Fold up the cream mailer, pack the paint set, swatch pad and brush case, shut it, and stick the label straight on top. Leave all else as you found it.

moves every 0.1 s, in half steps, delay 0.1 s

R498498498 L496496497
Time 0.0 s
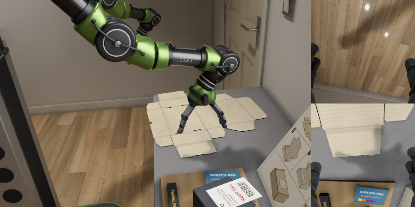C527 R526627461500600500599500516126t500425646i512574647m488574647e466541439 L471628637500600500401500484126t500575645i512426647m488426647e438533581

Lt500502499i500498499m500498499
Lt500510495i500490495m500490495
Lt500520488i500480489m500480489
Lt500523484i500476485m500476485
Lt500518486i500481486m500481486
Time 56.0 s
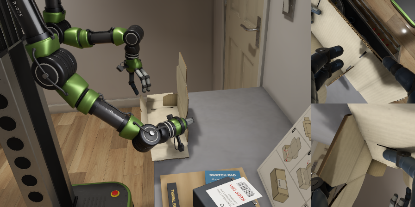C527 R511643489527548584409540506065t500479647i512537646m488584643e419564455 L471628544521589459440545566059t500539646i512462646m488462646e386564572

hold
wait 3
L500500500
L502502500
hold
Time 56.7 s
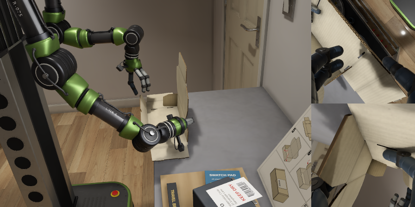C527 R511643489527548584409540506065t500479647i512537646m488584643e419564455 L471629544521589459439545565059t500539646i512462646m488462646e386564572

hold
hold
L498504500
L496524500500498500500
L494548498
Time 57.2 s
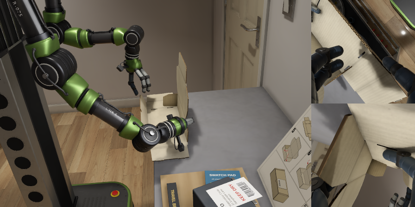C527 R511643489527548584409540506065t500479647i512537646m488584643e419564455 L471629544521589459439545565059t500539646i512462646m488462646e387564572

L496570498
L502572500
L520544503502514494500
L538508504507528486500
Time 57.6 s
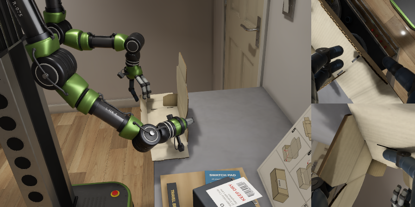C527 R511643489527548584409540506065t500479647i512537646m488584643e419564455 L471638543521589459438545564059t500539646i512462646m488462646e388564572

L554482499509538480500
L559474489511542481500
L558476471509538484500
L555478455509532488500
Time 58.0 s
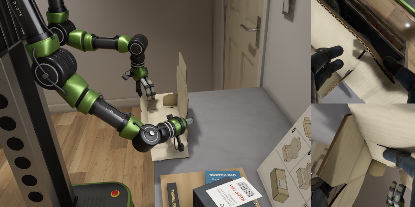C527 R511643489527548584409540506065t500479647i512537646m488584643e419564455 L478638543521589458454546576060t500540646i512462646m488462646e392565571

L540482436510518497500
L524488425512504503500t500498499
L502496422513492511500
L484504429513484517500t500497499
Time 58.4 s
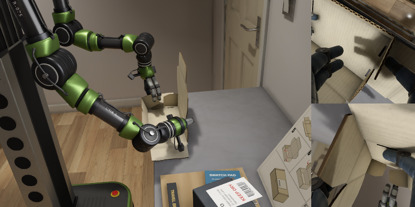C527 R511643489527548584409540506065t500479647i512537646m488584643e419564455 L485636536519590460466544583061t500541646i512462646m488462646e400565569

L473510440511482519500t500497500
L471514454507482516500t500497500
L478512473503488512500
hold
